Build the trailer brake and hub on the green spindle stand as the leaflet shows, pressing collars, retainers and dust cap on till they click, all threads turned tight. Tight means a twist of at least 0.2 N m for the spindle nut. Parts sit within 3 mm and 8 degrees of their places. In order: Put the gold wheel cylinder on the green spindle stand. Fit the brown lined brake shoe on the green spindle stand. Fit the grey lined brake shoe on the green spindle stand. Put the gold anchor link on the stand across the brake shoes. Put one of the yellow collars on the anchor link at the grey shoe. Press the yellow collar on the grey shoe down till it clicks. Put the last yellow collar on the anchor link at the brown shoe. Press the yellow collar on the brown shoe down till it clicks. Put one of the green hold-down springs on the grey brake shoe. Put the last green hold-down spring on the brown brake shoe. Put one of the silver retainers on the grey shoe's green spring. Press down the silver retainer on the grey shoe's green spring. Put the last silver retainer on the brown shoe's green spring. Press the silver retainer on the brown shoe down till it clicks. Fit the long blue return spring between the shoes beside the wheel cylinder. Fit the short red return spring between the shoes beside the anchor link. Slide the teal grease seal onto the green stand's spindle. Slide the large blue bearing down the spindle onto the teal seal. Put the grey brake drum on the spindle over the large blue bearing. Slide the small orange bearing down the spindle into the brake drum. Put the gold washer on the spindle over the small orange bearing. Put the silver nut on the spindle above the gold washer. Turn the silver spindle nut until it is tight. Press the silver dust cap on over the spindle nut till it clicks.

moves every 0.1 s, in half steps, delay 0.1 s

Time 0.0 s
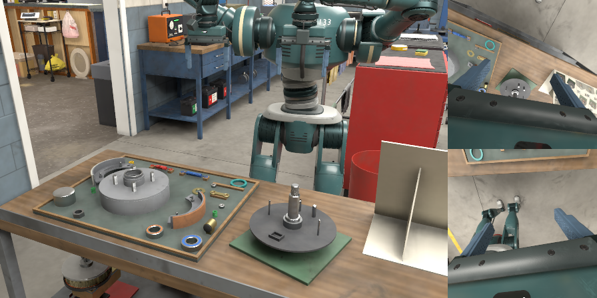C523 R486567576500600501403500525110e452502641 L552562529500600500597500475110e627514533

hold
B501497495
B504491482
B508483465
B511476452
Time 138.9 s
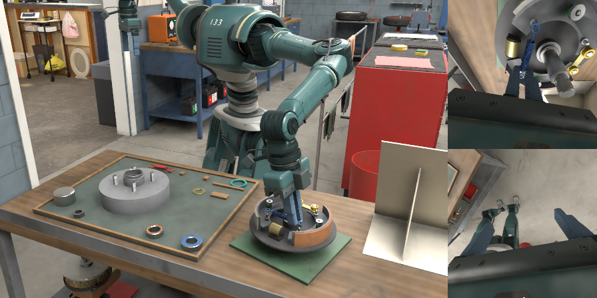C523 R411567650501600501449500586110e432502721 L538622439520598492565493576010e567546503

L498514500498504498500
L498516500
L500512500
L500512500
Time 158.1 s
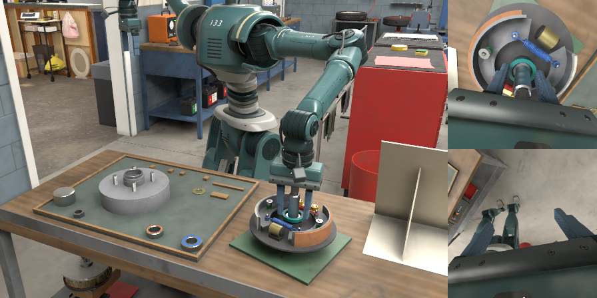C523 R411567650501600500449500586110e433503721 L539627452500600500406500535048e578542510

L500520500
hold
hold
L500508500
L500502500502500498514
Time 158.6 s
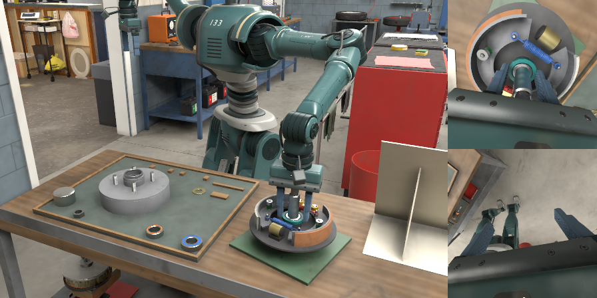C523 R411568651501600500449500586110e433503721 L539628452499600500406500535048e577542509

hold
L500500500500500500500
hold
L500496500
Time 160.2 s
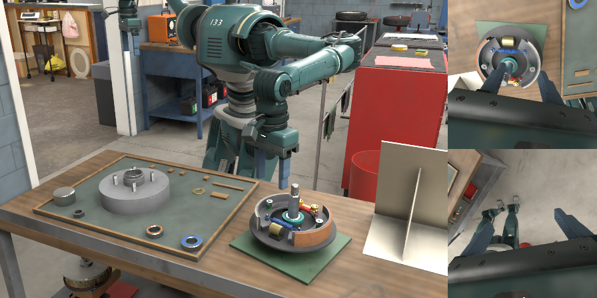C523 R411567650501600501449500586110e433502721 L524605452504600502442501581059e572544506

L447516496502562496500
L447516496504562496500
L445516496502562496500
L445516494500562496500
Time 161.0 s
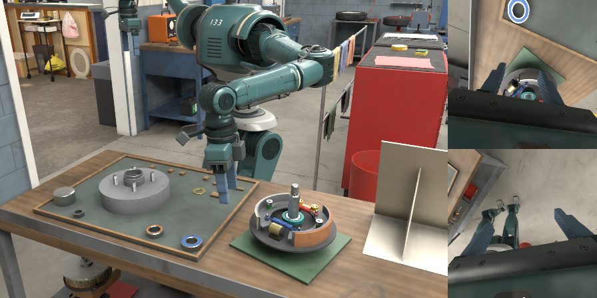C523 R411567650501600501449500586110e433502721 L500612450511599495533501594059e554551498

L449516494498562496500
L453520493498562496500
L457526495498564496500
L463534496498560496500
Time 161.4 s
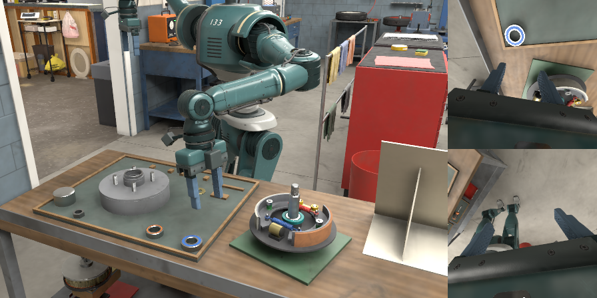C523 R411567650501600501449500586110e432502721 L489616448510599488573501568059e546552496

L465554496498538498500
L470574497498516498500
L482572498
L494554499500500500500
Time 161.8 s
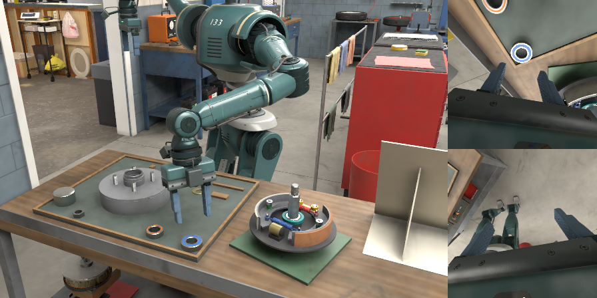C523 R411567650501600501449500586110e433502721 L481628448508598484590500543059e539557495

L500528500
hold
hold
hold
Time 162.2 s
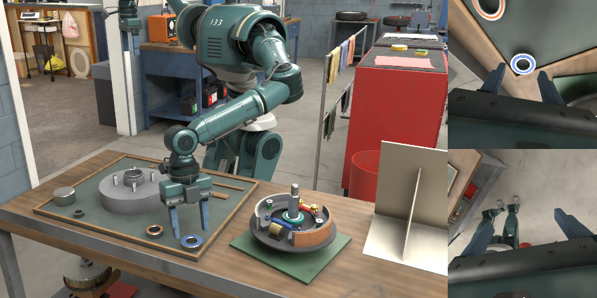C523 R411567650501600501449500586110e433502721 L480635448508598484590500543059e537560495

hold
L500514500
L500528500
L500528500
L502520502
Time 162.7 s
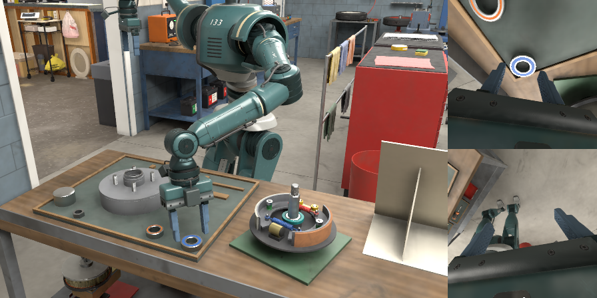C523 R411567650501600501449500586110e433502721 L480638447508598484590500543059e536561495

L500510502
L500504500500500502500
hold
hold
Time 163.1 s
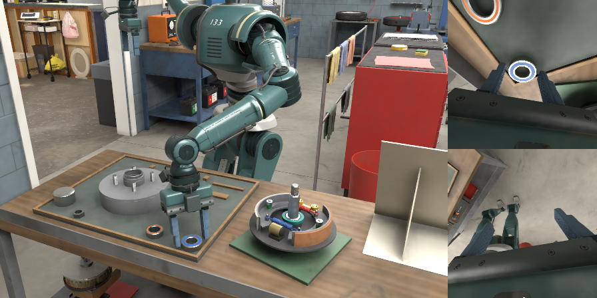C523 R411567650501600501449500586110e433502721 L480641448507598484590500543059e535562496

L500500500500500500460
L500500500500500500460
L500500500500500500460
L500500500500500500490
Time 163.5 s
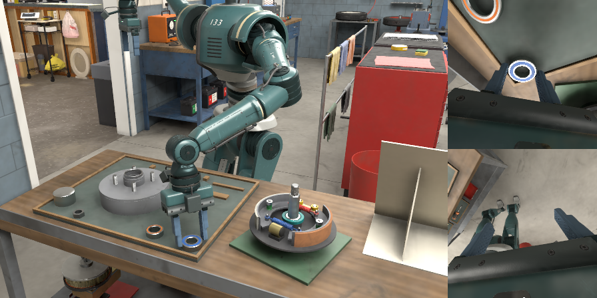C523 R411567650501600501449500586110e432502721 L480641448507599484590501544049e536562496

L500494500500500500490
L504472502500500500490
L512446501
L538434502
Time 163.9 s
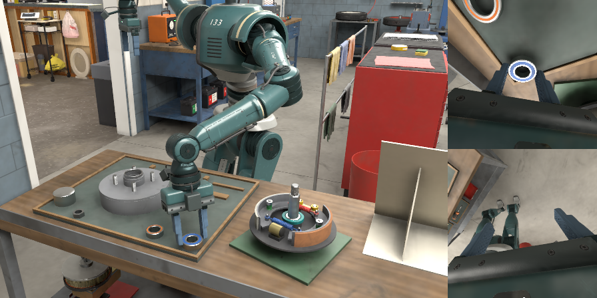C523 R411567650501600501449500586110e432502721 L481639448507599484590500543049e537561495

L565436507502498500500
L581440507502496500500
L585442506
L585444506500498500500
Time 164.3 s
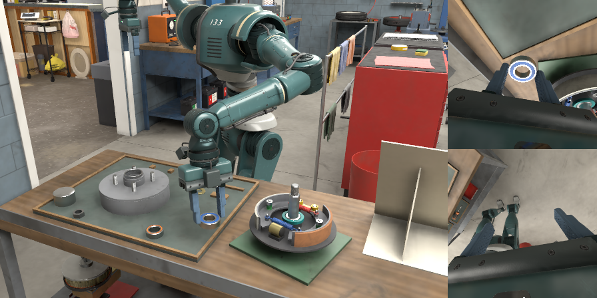C523 R411567650501600501449500586110e432502721 L493625449507599485589500545049e551553497

L585444508
L585444508500496500500
L585444506
L585444506502498498500
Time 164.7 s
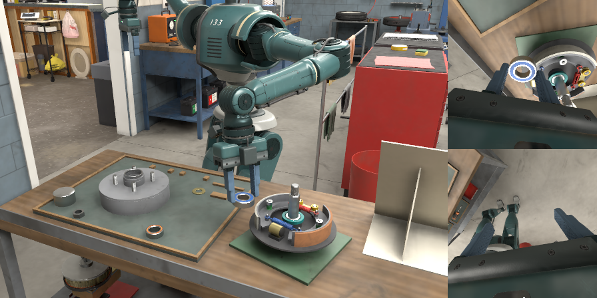C523 R411567650501600501449500586110e432502721 L512612450507599484589501546049e568546503

L583444507502498500500e555484538
L583448507500496500500
L579458507
L555488506
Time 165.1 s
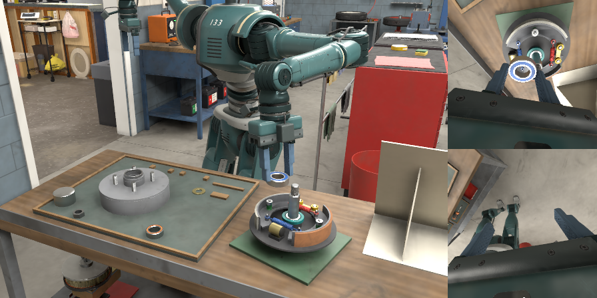C523 R411567650501600501449500586110e432503721 L531600452508599485588501548049e581541513

L527520503
L508522499
L502508498
hold
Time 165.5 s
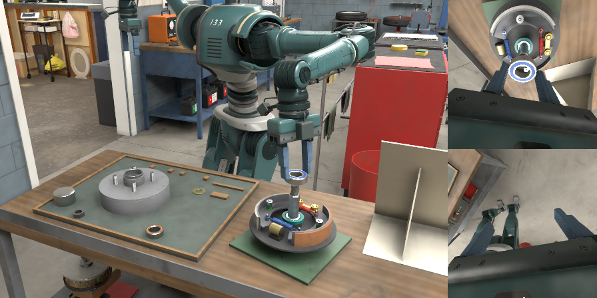C523 R411567650501600501449500586110e433503721 L539601452508599485587500548049e585539516

L500500502
hold
L498510502
L498520502
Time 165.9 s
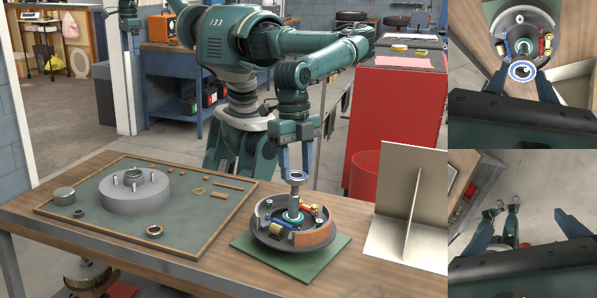C523 R411567650501600501449500586110e433503721 L539601452508599485587500548049e585539516

L498528500
L498532500
L500528500
L500524500
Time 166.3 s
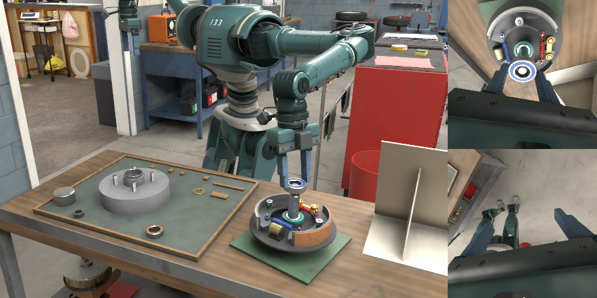C523 R411567650501600501449500586110e433503721 L539607452508599485587500548049e584539516

L500526500
L500534500
L500544502
L500548502
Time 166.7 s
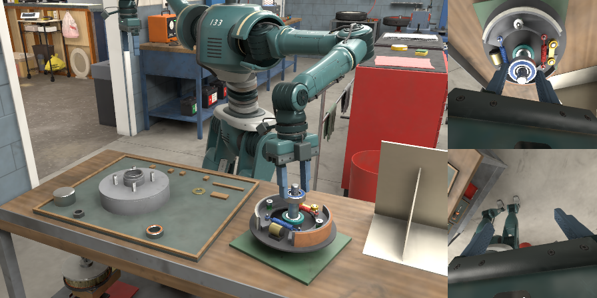C523 R411567650501600501449500586110e433503721 L539614452508599485587500549049e583539515

L498542502
L498530500
L500522502
L500518502
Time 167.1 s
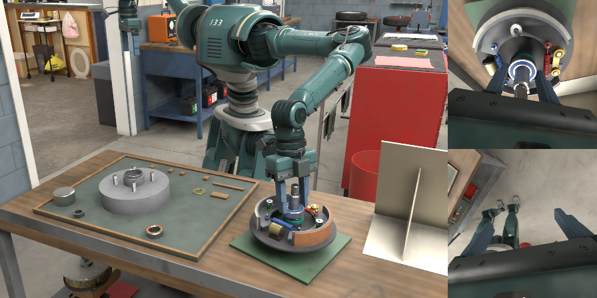C523 R411567650501600501449500586110e433503721 L539623452508598485587500549049e581540513

L500512502
hold
hold
L500508502
L500504500502498500513
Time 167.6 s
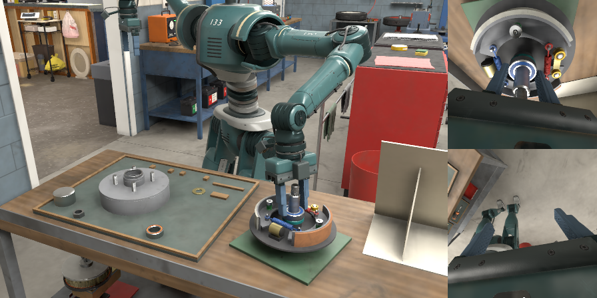C523 R411568651501600500449500586110e432502721 L539624452508598484587501549049e580540512

hold
L500502500
hold
L500494500
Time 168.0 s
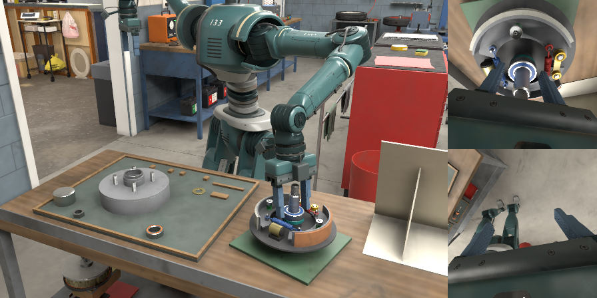C523 R411567650501600501449500586110e433503721 L539625453509599485587500549062e580540512

L500474500e509502507
L500452500e516498514
L500430500e516496514
L500416500e514496513
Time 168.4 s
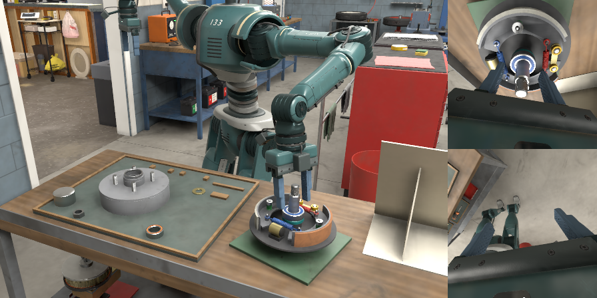C523 R411567650501600501449500586110e433502721 L539617453508599485587500549062e582540514

L500410500e511498511
L500412500
L500414500
L498420500
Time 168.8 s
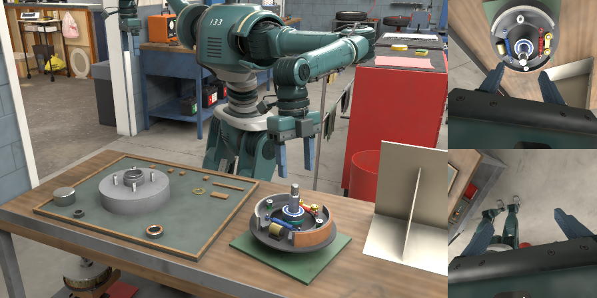C523 R411567650501600501449500586110e432502721 L539597452508598485587500549062e585539516

L498436500
L500456500
L500478500
hold
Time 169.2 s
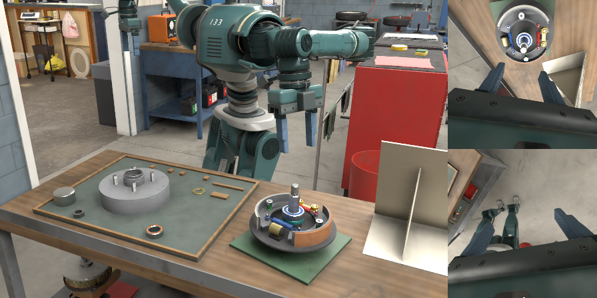C523 R411567650501600501449500586110e432502721 L539584453508599485587500549062e585539516

hold
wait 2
B500500501
B500500509
B500499523
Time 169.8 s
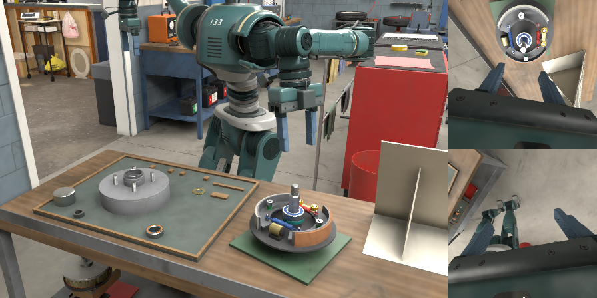C523 R411567650501600501448500586110e432502721 L539584453509599485587500550062e585539516

B501499539
B501499553
B501499562
B502499566
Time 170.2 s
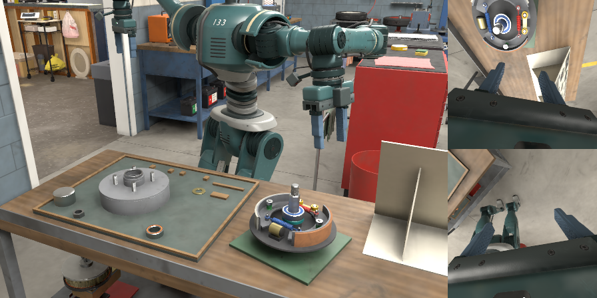C523 R408567637501600501438500578110e422502712 L561584458511598486580500561062e596539525

B502499567
B501499562
B501499553
B501499540
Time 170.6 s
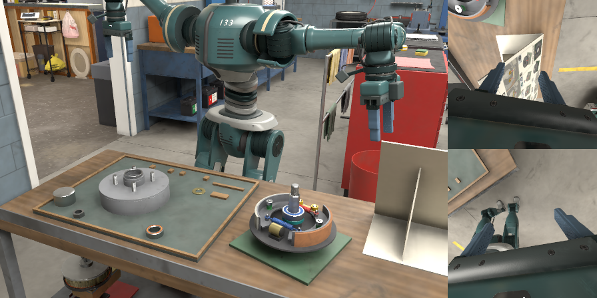C523 R407567616500600501423500564110e406502692 L593584471513599489566500575062e614539544

B500499525
hold
hold
hold
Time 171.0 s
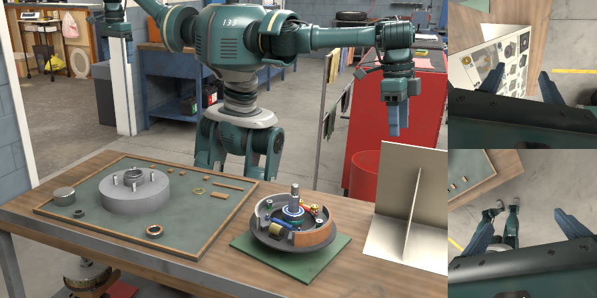C523 R408567610500600501420500559110e401502683 L602584477513599489561500579062e620539553

hold
hold
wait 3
R496500502498502500500
R494498505498504498500
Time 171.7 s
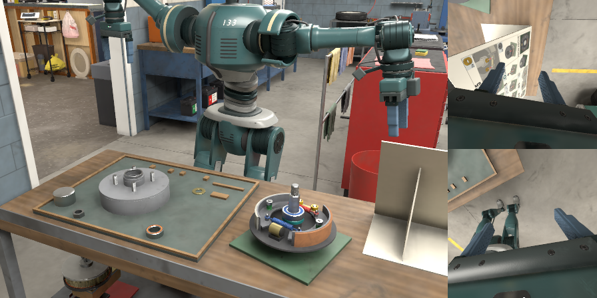C523 R408567610500600501420500560110e401502684 L602584477514599489561500579062e620539553

R493498507498504498500e502508516
R491498509496506496500e504512522
R489498511494508497500e503520526
R487498512494508497500e501524528
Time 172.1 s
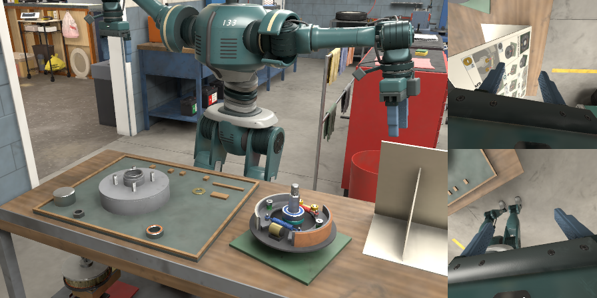C523 R406567611502600498422503562110e401505687 L602584477514599490561500579062e620539553

R487500514493508495500e501528528
R489500511491508493500e499534530
R491502511489508491500e499540530
R493504509489508491500
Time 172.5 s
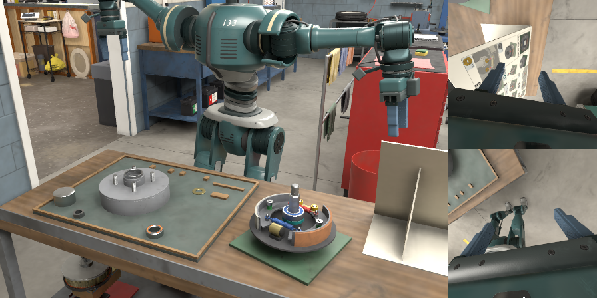C523 R404567614506599492426510567110e401511694 L602584477514599489561500579062e620539553

R495506507489506489500
R496508502491504489500e490554519
R500510498491502489500e487556512
R505512493488498487500e489554507
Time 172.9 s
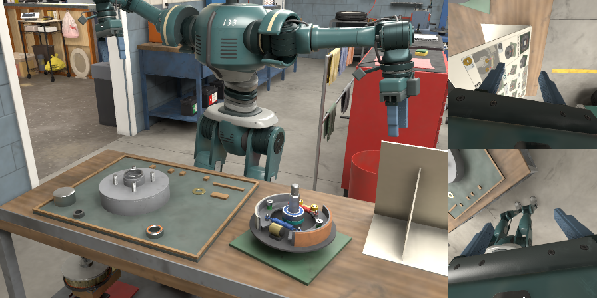C523 R403568615513598483430522568110e400523699 L602584477514599489561500579062e620539553

R511512487488494487500e484558500
R514510482491492489500e479558492
R516510478491490489500e476556483
R519508474493488491500e475552473
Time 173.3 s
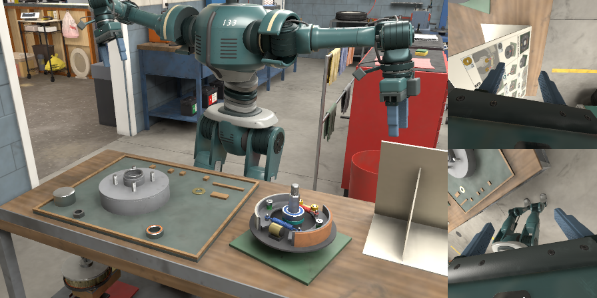C523 R405571612523594476430534564110e396535699 L602584477514599489561500579062e620539553

R523506469493484493500e472546463
R526504467495482494500e471538457 Le498502500
R526502467496480498500e471526453 Le498500500
R528500467498478500500e470516447
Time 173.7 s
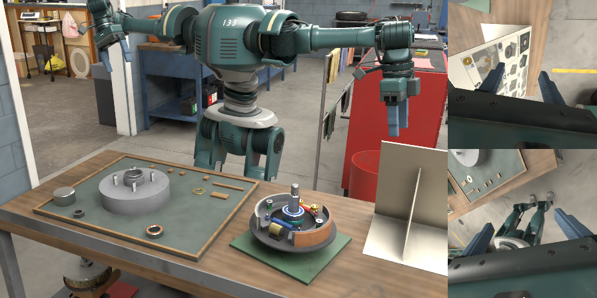C523 R410572606532591474426541553110e390545692 L602584477514598489561500579062e620539553

R529498469500478504500e471508443
R527496469501478506500e473496441
R525496473503478510500e477490442
R523494475503478512500e482482444 Le498496500
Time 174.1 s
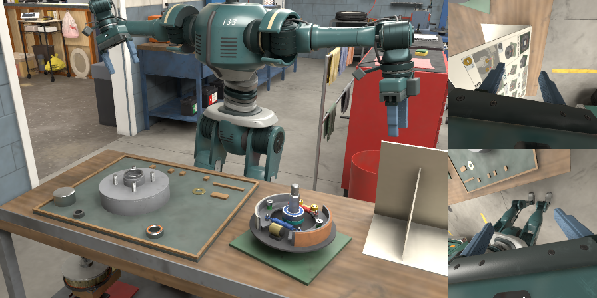C523 R416572599533592480417539540110e384547680 L602584477514598489561500579062e620539553

R522496477506480513500e484476447
R516494482506482515500e488472451
R512494485506484515500e493464457
R509494487506484517500e495462460
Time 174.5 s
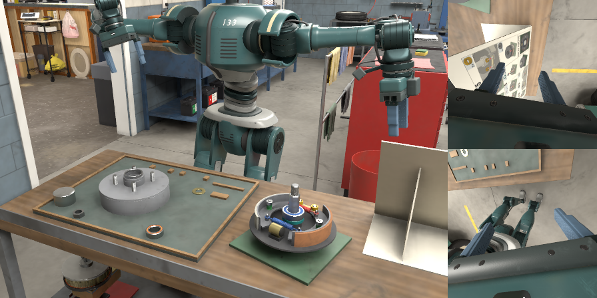C523 R420570594525596488408528527110e381542667 L602584477514599489561500579062e620538553

R507492489506486517500e498462464
R505494493508490515500e501462470
R502494496508492515500e503462473
R500494496506494515500
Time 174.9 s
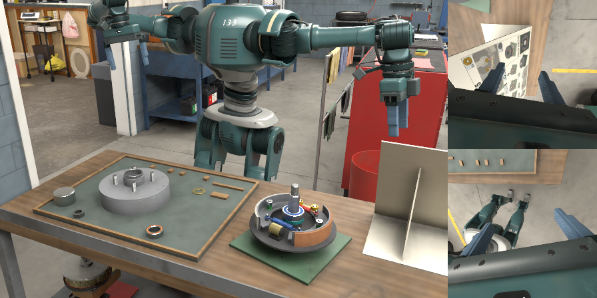C523 R422569592514599496403514519110e380534659 L602584477514598489561500579062e620538553

R498494496504494514500e504474481
R498496496503496512500 Le500506498
R498496498503496508500e505478491
R498498500503498506500
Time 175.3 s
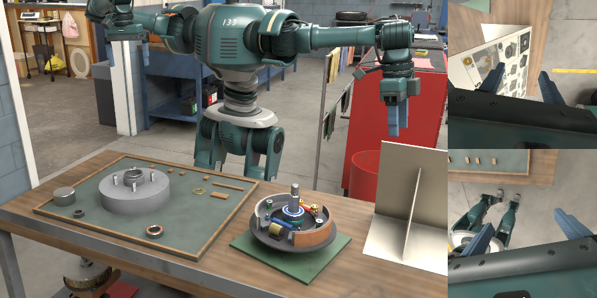C523 R421568591503600500401503515110e381528655 L602584477514598489561500579062e620538553

R498498500
R500500500500500502500
hold
hold
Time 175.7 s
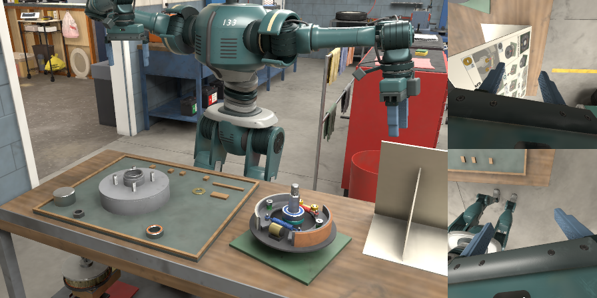C523 R421568591500600501401500514110e382526654 L602584477514598489561500579062e620539553

R503514475496498500460 L470506503500488502460
R509532451490498501460 L438512507500474502500
R512546430486498502460 L414518506500464502500
R513554420484496502460e500512448 L402522507500458502500
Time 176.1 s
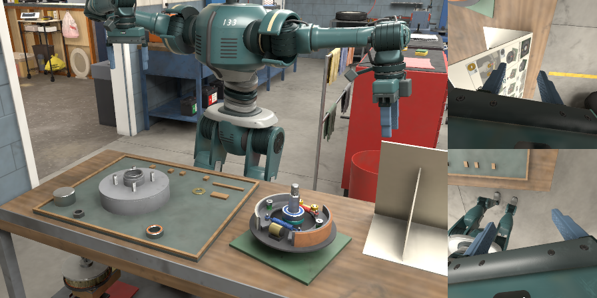C523 R422571586499600497401500513097e381526650 L596586478514599491554500584052e619539551

R514556414482496502460e504512443 L397522512500456504500
R516558414482496502460e504518443 L395522512500454504500
R516558414480496502460e506524443 L394522510500454504500
R514556412480496502462e508524445 L394522510498454504500
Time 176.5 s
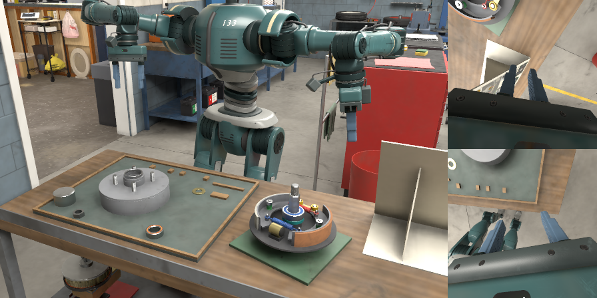C523 R425583567498599485401500510061e382530637 L573590480514599496523501597022e613542540

R514556414482496500500 L395522512498454504500
R516556414482496500500 L394522510500454504500
R516556414480496502500 L394522510500454504500
R516556412480496502500 L394522510500454504500
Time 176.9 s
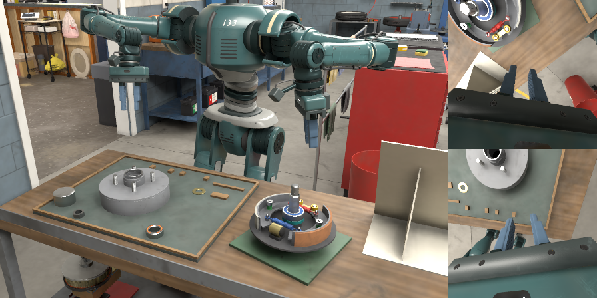C523 R429596548498596472400500507025e385536624 L550595482512599500489501599022e603548528

R516556414480496500500 L394522510500454504500e434518451
R514556414480498500500 L396522510498454504500
R513554416482498502500 L394522510498454504500
R514552424484496502500 L394522510498454504500
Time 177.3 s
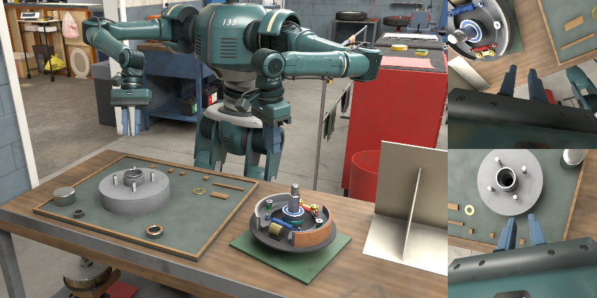C523 R433608529499591459400500504023e390544612 L527600485509600504455501589022e588552517

R510546445488496499500 L396522510496454502500
R504536467492498499500 L396522510496454502500
R500520486 L394522510496456502500
L394522510496456500500
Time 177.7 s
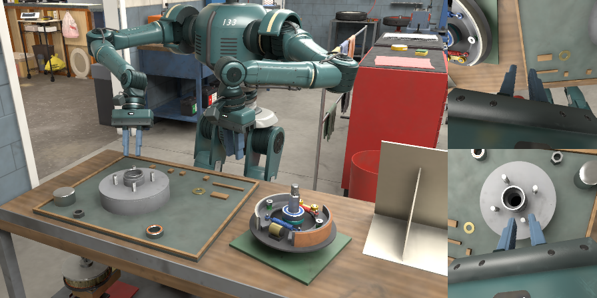C523 R435618517500587451400501501023e395552605 L503605487505600505427501569022e571558510

L394522508496454500500
L396522508496454502500
L396520508496454502500
L396520508494454503500
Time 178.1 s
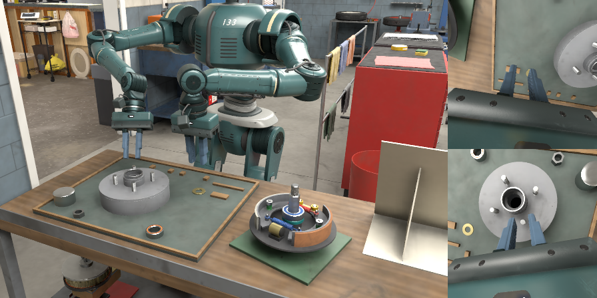C523 R435619516500587450400500501023e395553605 L480610489504600504408502540022e550562507

L394522508494456503500
L396522510496456502500
L398520509496456502500
L404522507496458502500
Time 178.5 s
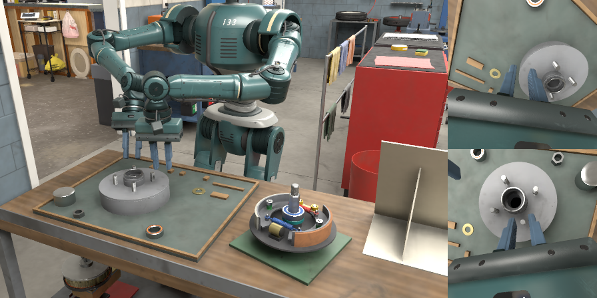C523 R435619516500587450400500502023e395553605 L457615491501600502400501506022e528564510

L428524504496470502500
L458526503496482500500
R502500500 L482516500498490500500
hold
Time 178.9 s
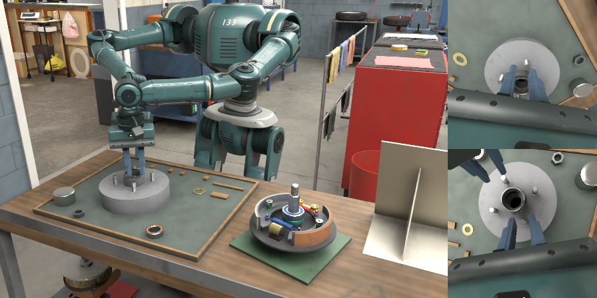C523 R435619516500587450400500502023e395553605 L441620493501600500402501482022e511564518

L500500498
hold
R500502500 L500502500
R502510498500500502500 L496510498500502502500
R504520496 L494518497
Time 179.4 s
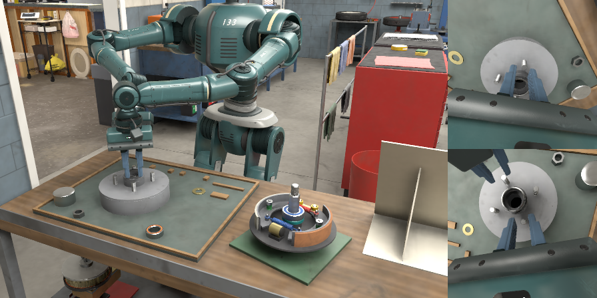C523 R435619516500587450400500501023e395553605 L440621492500600500402500481022e510564518

R502524496 L496522498
R500524498 L498524500
R500524500 L500524500
R500526500 L500524500
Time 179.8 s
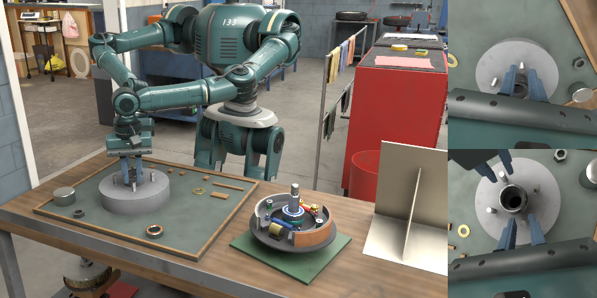C523 R436624515499587450400500501023e396555604 L439625492500600500402500482022e509566519

R500528500 L500526500
R500526500 L500526500
R500516500
L500504500
